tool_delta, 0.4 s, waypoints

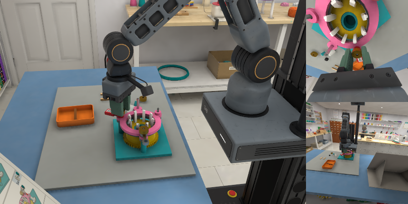R -84 463 728, 1 100 1, -45 1 -89, 26. Base. Camera 573, 1 52 86, 100 -3 0

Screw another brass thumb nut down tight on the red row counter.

R500500500500500605474
